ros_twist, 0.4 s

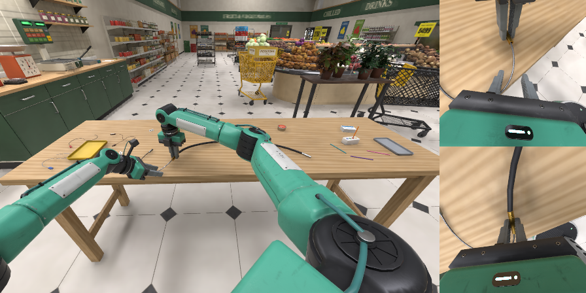R 750 -357 47, 0 -1 -100, -86 -51 0, 11. L 725 -251 28, -2 -76 -65, -100 3 0, 40. Camera 123 -62 526, 61 -57 -54, -68 -73 0

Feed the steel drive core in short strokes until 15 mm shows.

right_twist: {linear: {x: 0.000, y: 0.001, z: 0.000}, angular: {x: 0.00, y: 0.00, z: 0.00}}
right_gripper: {position: 0.000}
left_twist: {linear: {x: 0.003, y: 0.016, z: -0.002}, angular: {x: -0.01, y: 0.00, z: -0.05}}
left_gripper: {position: 0.000}
